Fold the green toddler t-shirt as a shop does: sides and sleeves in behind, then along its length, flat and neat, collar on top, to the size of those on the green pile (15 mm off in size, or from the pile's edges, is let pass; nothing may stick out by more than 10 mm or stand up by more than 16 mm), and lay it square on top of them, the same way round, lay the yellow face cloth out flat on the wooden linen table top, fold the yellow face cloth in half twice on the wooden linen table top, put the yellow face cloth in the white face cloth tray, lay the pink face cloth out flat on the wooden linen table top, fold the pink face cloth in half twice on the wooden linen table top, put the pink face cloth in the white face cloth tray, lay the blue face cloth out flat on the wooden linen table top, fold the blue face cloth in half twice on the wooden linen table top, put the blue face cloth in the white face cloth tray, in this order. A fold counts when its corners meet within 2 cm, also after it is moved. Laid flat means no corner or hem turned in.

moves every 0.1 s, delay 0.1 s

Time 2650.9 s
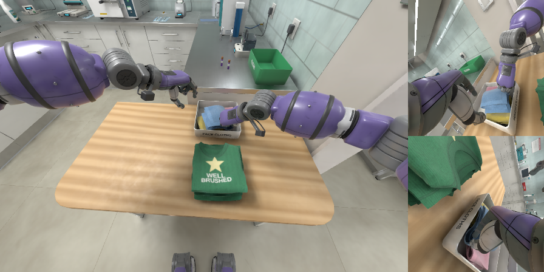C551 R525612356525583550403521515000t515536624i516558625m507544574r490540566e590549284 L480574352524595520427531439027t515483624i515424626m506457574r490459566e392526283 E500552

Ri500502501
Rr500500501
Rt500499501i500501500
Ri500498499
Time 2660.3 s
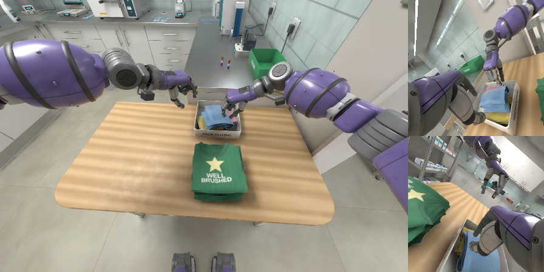C551 R518597354475597501403475506005t515532624i516561625m507544574r490540565e583550289 L480574352524595520427531439027t515483624i515424626m506457574r490459566e392525283 E500552

R486521494t501505499i501495499m500500498r500500499
R493516498t500501500i500499500m499500500r500500501
R498514499t500504499i501497499m499500500r500500499
R498514499t499498501i499502501m500500502r500500501
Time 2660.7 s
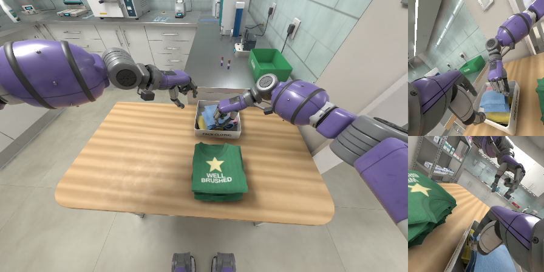C551 R512606351474597500403474499001t516535623i516558624m506544573r490540565e578555290 L480574352524595520427531439027t515483624i515424626m506457574r490459566e392525283 E500552

R498514500t500501500i500499500m500500501e496503501
R498514500t500505499i500495499m500500498r500500498
R499511500t500498501i500501501m499500500r500500501
R500509500m500500501r500500501
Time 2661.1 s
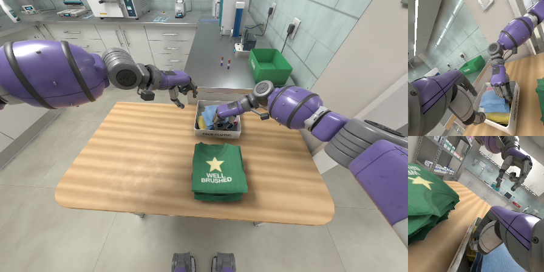C551 R511611351474597500403474499000t516536623i516557624m506544574r490540565e576557290 L480574352524595520427531439027t515483624i515424626m506457574r490459566e392525283 E500552

R500507500i499504501
R500506500
R500506500
R501506500
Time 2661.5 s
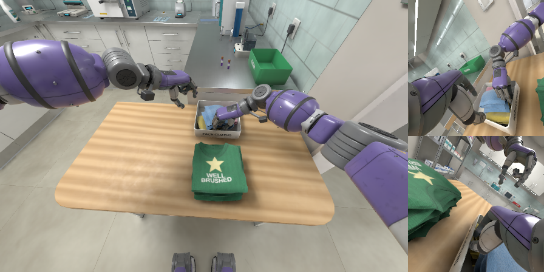C551 R511615351474597500403474499004t515533625i516560626m506544575r490540566e575559290 L480574352524595520427531439027t515483624i515424626m506457574r490459566e392525283 E500552

R501507500
R500506501
R500504501
R500501502
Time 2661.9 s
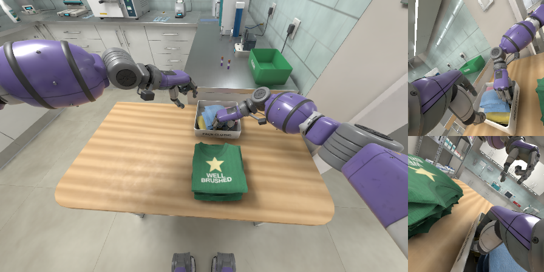C551 R511617351475597500403475499004t515533625i516560625m506544575r490540566e574560290 L480574352524595520427531439027t515483624i515424626m506457574r490459566e392525283 E500552

R501500503
R501499503
R501500503
R501500503
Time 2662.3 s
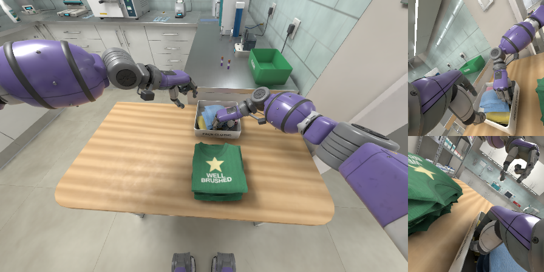C551 R511617352474597500403474499004t515533625i516560625m506544575r490540566e573560290 L480574352524595520427531439027t515483624i515424626m506457574r490459566e392525283 E500552

R501500503
R501500502
R501500502
R501500503r500500499
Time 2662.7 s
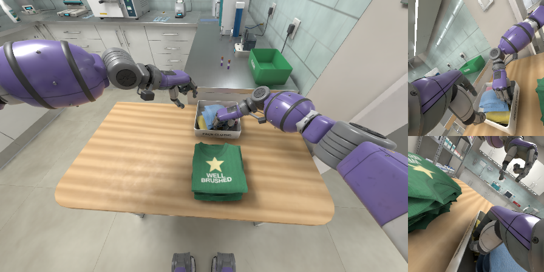C551 R512617353474597500403474499004t515533625i516560625m506544575r490540566e572560291 L480574352524595520427531439027t515483624i515424626m506457574r490459566e392525283 E500552

R501500503
R501500503
R501500503
R501500502
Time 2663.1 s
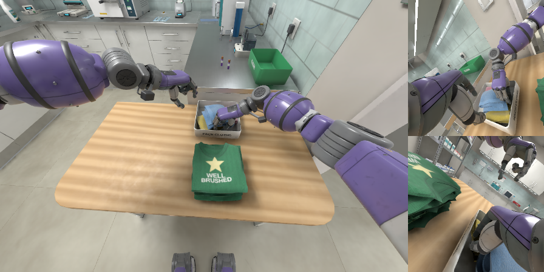C551 R512617354474597500403474499004t515533625i516560625m506544575r490540566e571559291 L480574352524595520427531439027t515483624i515424626m506457574r490459566e392525283 E500552

R501500501
Rr500499501
hold
hold
hold
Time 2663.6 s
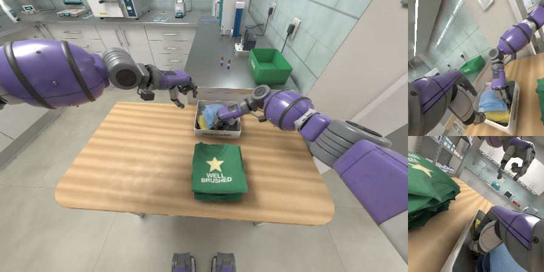C551 R513617355475597500403475499004t515533625i516560625m506544575r490539566e570559292 L480574352524595520427531439027t515483624i515424626m506457574r490459566e392525283 E500552

hold
R500500499r500501500
R500499497
R500499495
R500499494500499500500
R500500495
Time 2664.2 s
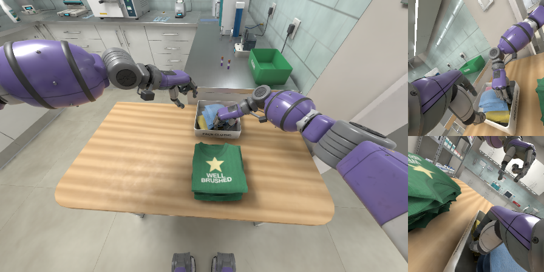C551 R513617354475597500403475499004t515533625i516560625m506544575r490540566e572559291 L480574352524595520427531439027t515483624i515424626m506457574r490459566e392525283 E500552

R500499495
R501494497
R501489498
R501485499
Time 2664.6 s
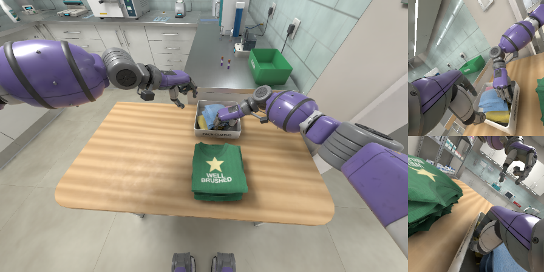C551 R513615352475597500403475498004t515533625i516560625m506544575r490540566e574559290 L480574352524595520427531439027t515483624i515424626m506457574r490459566e392525283 E500552

R501484499i500501500
R502477501e509487501
R503471501t500499500i500502500
R504466501
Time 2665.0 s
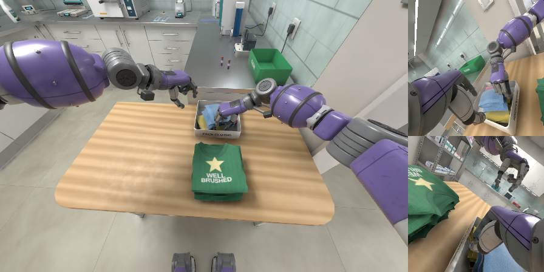C551 R514606352475597500403475498005t515532625i516561625m506544575r490540566e578554290 L480574352524595520427531439027t515483624i515424626m506457574r490459566e392525283 E500552

R505466501500501500500t500498500i500502500
R512470505500504500500
R520474508499507499500t500498500i500502500
R525477510499509498500i499502500
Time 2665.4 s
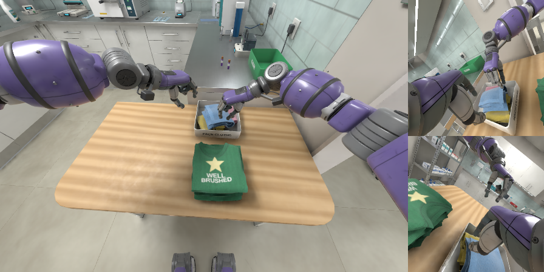C551 R517595353475597501403475502007t515531625i516562625m506544575r490540566e582550290 L480574352524595520427531439027t515483624i515424626m506457574r490459566e392525283 E500552

R525477510500510498500t500498500i499502500e516484495
R526476510500510499500i499502500e516483494
R526477510500510499500t500498500i500502500
R526476511500510498500i500502500
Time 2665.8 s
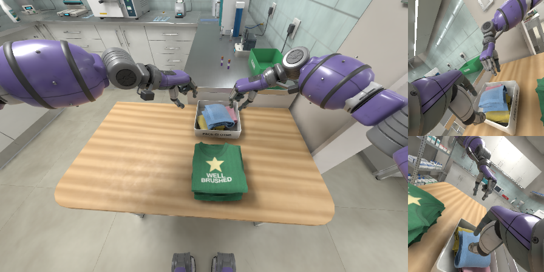C551 R528585357477597503404477515010t515529625i515564625m506544575r490540566e588544287 L480574352524595520427531439027t515483624i515424626m506457574r490459566e392525283 E500552

R523478510500509498500
R515486506499506499500
R506495503
hold
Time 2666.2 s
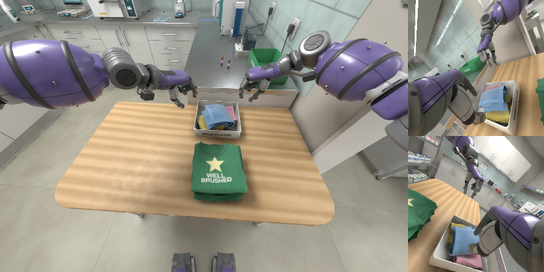C551 R536578361480598505406479526012t515528625i515566625m506544575r490540566e591540286 L480574352524595520427531439027t515483624i515424626m506457574r490459566e392525283 E500552

R500500500
R499501499501499499500
R492509497502496497500
R483518494502492495500
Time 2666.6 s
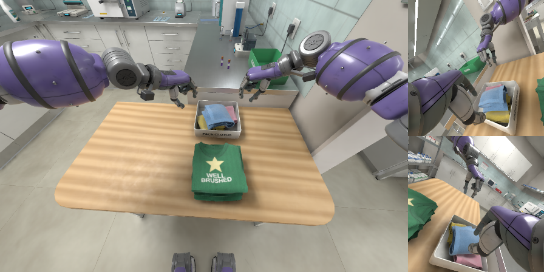C551 R535578361480598506405480525012t515528625i515566625m506544575r490540566e591539286 L480574352524595520427531439027t515483624i515424626m506457574r490459566e392525283 E500552

R478524492502490494500
R478523492503490494500t500501500i500499500
R479523492503490494500
R479523492503490494500
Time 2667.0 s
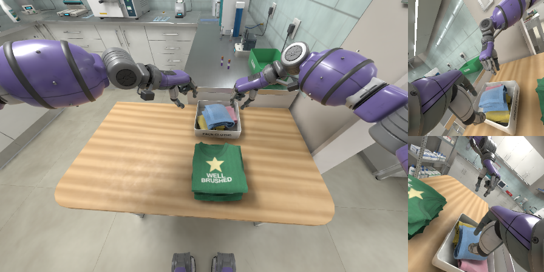C551 R527587358488599507401487511011t515528625i515565625m506544575r490540566e588542288 L480574352524595520427531439027t515483624i515424626m506457574r490459566e392525283 E500552

R479523492502490494500e487504507
R479523492502490494500t500501500e487503507
R479522492503490493500
R480523492503491494500
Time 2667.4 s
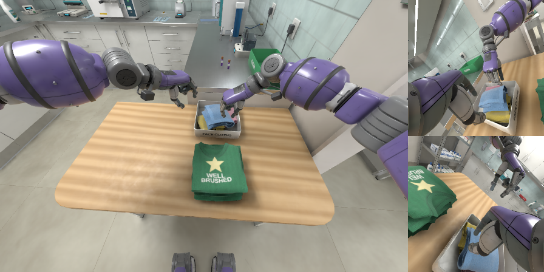C551 R519597354495599509400496497010t515529625i515565625m506544575r490540566e583544291 L480574352524595520427531439027t515483624i515424626m506457574r490459566e392525283 E500552

R487518495502494496500
R493514498
R497512501500500500500
R497512501
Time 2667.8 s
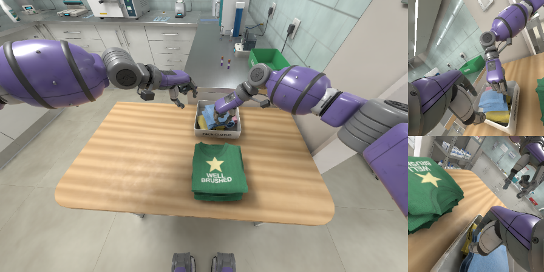C551 R514604353500599511401501489010t515529625i515565625m506544575r490540566e578547293 L480574352524595520427531439027t515483624i515424626m506457574r490459566e392525283 E500552

R497511501
R498511501
R498511500
R498511500
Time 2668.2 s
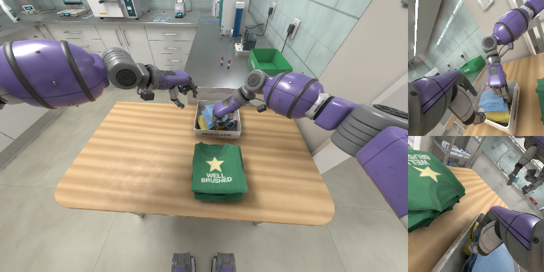C551 R513609353499599511401500490010t515529625i515565625m506544575r490540566e576549293 L480574352524595520427531439027t515483624i515424626m506457574r490459566e392525283 E500552

R498507502
R499503503
R500500503
R501499503
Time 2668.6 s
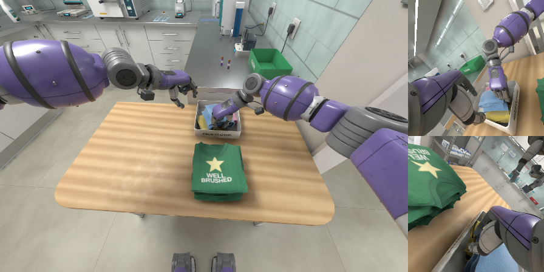C551 R513611354499599511401500490010t515529625i515565625m506544575r490540566e575551293 L480574352524595520427531439027t515483624i515424626m506457574r490459566e392525283 E500552

R501499503
R500500503
R500500503
R500500503
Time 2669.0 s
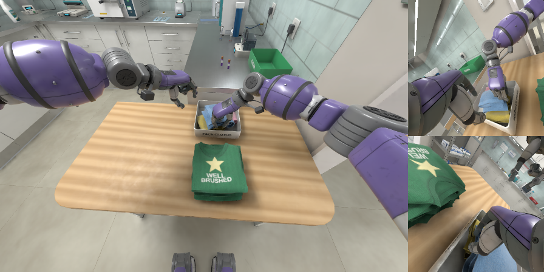C551 R513611355499599511401500490010t515529625i515565625m506544575r490540566e574551294 L480574352524595520427531439027t515483624i515424626m506457574r490459566e392525283 E500552

R501500503
R500500503
R500500503
R501500504
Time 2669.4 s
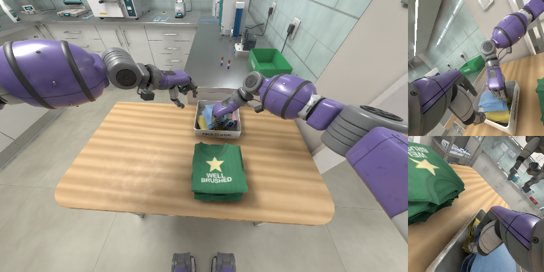C551 R513611356499599511401500490010t515529625i515565625m506544575r490540566e573551294 L480574352524595520427531439027t515483624i515424626m506457574r490459566e392525283 E500552

R501500504
R500500503
R500500503
R500500503
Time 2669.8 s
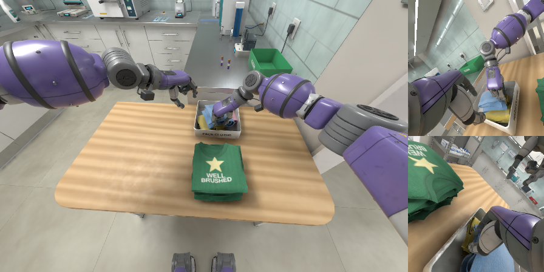C551 R513611358499599511401500490010t515529625i515565625m506544575r490540566e571551295 L480574352524595520427531439027t515483624i515424626m506457574r490459566e392525283 E500552

R501500503
R501500503
R501500503
R500500503
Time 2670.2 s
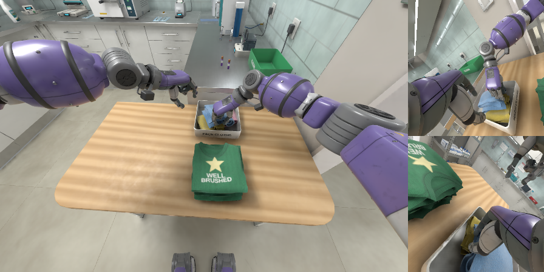C551 R513611359499599511401500490010t515529625i515565625m506544575r490540566e570551295 L480574352524595520427531439027t515483624i515424626m506457574r490459566e392525283 E500552

hold
hold
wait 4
R500499498
R499498495
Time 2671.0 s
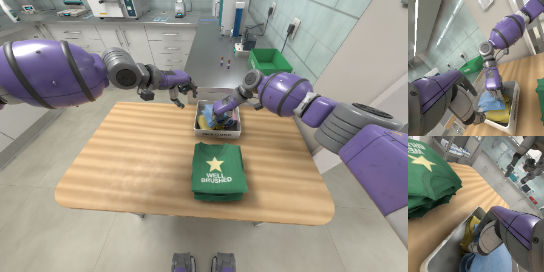C551 R513611359499599511401500490010t515529625i515565625m506544575r490540566e569551296 L480574352524595520427531439027t515483624i515424626m506457574r490459566e392525283 E500552

R500498493
R500499493
R500499493
R500497494499501501500e507496498
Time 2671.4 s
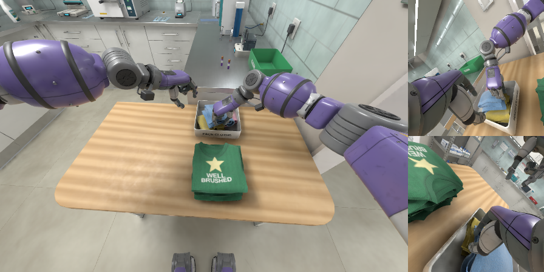C551 R513610357499599511401501490010t515529625i515565625m506544575r490540566e572551294 L480574352524595520427531439027t515483624i515424626m506457574r490459566e392525283 E500552

R502489495499502501500
R504481496498504502500t500499500
R505478496498505502500
R506476496498505503500i500501500
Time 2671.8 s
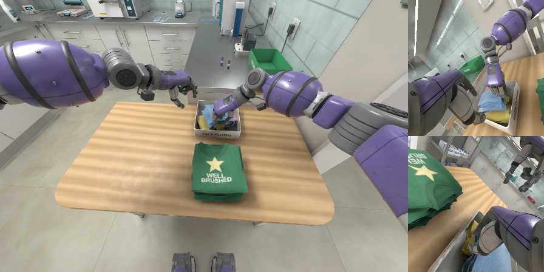C551 R514607355498600510400499492010t515529625i515565625m506544575r490540566e576549293 L480574352524595520427531439027t515483624i515424626m506457574r490459566e392526283 E500552

R505476497498504503500
R507476497498505503500
R513477501498507504500
R520478506498508505500t500499500
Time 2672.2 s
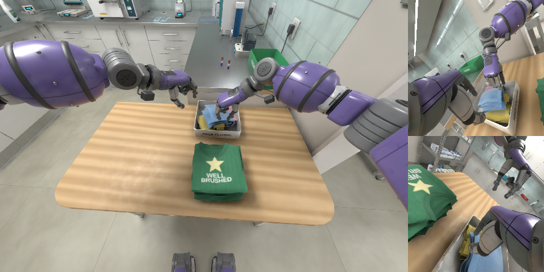C551 R516597353495600507400495500011t515529625i516565625m506544575r490540566e581546291 L480574352524595520427531439027t515483624i515424626m506457574r490459566e392526283 E500552

R524479509498508505500e513491494
R525478510498509506500e514490493
R524479509498509506500
R524479509499509506500
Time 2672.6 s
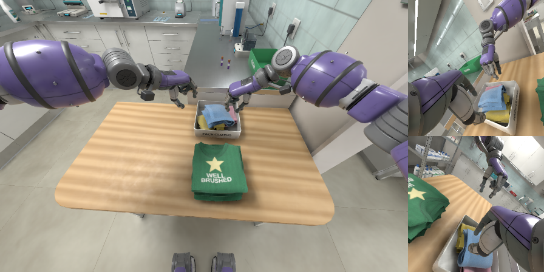C551 R526587357487599506402487514012t515528625i516565625m506544575r490540566e588541288 L480574352524595520427531439027t515483624i515424626m506457574r490459566e392526283 E500552

R524479509499508505500
R523480509498508505500
R515487506499505504500
hold
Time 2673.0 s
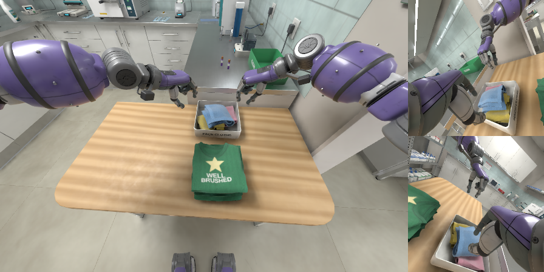C551 R534579360481598506405481524012t515528625i516565625m506544575r490540566e591540286 L480574352524595520427531439027t515483624i515424626m506457574r490459566e392525283 E500552

hold
hold
R501499495500502499500t500498500i499503500 L497499497500499500500t500501500i500499500
R503498490500505499500 L494498493500498500500t500502500i500497500
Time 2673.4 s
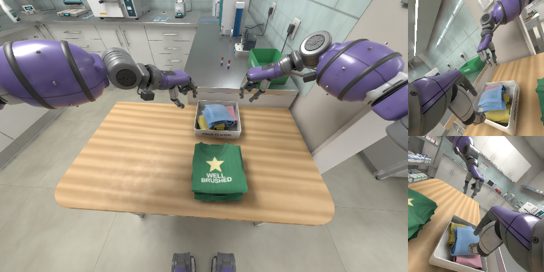C551 R536578361480598506406479525012t515528625i516565625m506544575r490540566e592540285 L480574352524595520427531439027t515483624i515424626m506457574r490459566e392525283 E500552

R505496485500506500500t500496500i499504500 L491496489500497500500
R506495483500507500500t500498500i500502500 L489496487499496501500t500502500
R507493481500508500500t500495500i500505500 L488496485499496501500t500503500i500498500
R507493480499509500500t500499500i500502500 L487496485499496501500i500498500
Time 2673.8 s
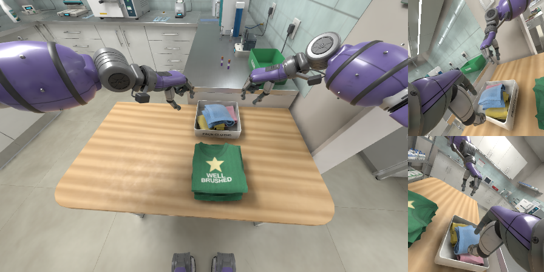C551 R538576355481598508408480534017t515524625i515569625m506544575r490540566e600539277 L476573348522595520429530436031t515485624i515421626m506457574r490459566e388525278 E500552

R508493477499509500500t500494500i500506500 L486495483499495501500t500503500i500497500
R507493477500510500500t500498500i500501500e521490473 L486495483499495500500
R508493476500510500500t500493500i500506500e520489472 L486495482499495500500t500503500i500497500
R508492475500510501500t501499500i500501500 L485495482499495501500
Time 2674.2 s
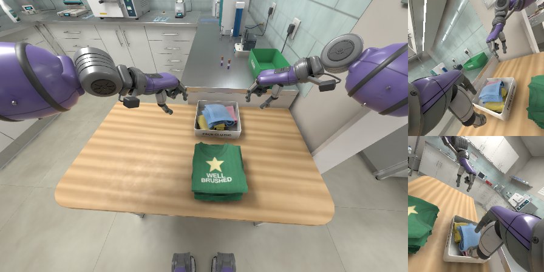C551 R540574347482598509413480545024t515520625i515574625m506544575r490540566e607536270 L471571342520596521433529432035t515488624i515419626m506457574r490459566e383525273 E500552

R508492475500510501500t501494500i500506500 L485495482499495501500t501504500i500497500
R508492476500510500500t500499500i500501500 L485496482499495501500t501502500
R507492478500510500500t500493500i500506500 L486495483499495501500t500504500i500496500
R507493479499509500500t500499500i500501500 L487495484499496501500t500502500i500498500
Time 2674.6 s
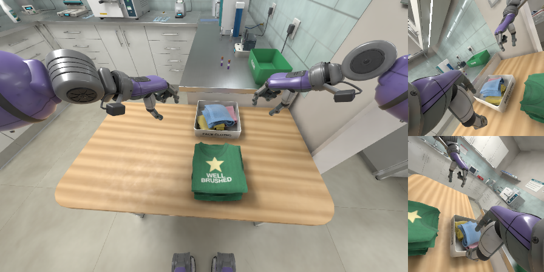C551 R544570337484598513420479557030t515516625i515578625m506544575r490540566e614533258 L465569334518596521438528427040t515491624i515416626m506457574r490459566e378525265 E500552

R507494480499508500500t500494500i500506500 L488496485499496501500t500503500i500497500
R506495482500507500500t500498500i500502500 L489497487499496500500t500503500i500497500
R505495485500506500500t500493500i500507500 L490497489499497500500
R504496488500505500500t500493500i500506500 L492497491499498501500
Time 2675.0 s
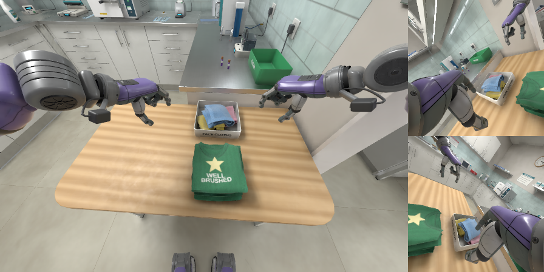C551 R547568328485598515429479567037t515511625i515583625m506544575r490540566e618530247 L459567328516596521443527422046t515495624i515411626m506457574r490459566e374525257 E500552

R502498493 L496498495
L499500498500499500500
R500500500499500500500i500501500
hold
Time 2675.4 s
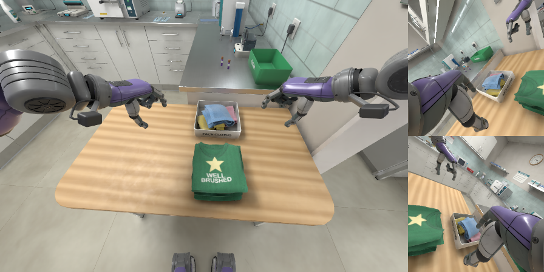C551 R548567325486598515431479569047t515504625i515589625m506544575r490540566e618529245 L458567326515597521444526421047t515495624i515411626m506457574r490459566e373525256 E500552

hold
hold
hold
hold
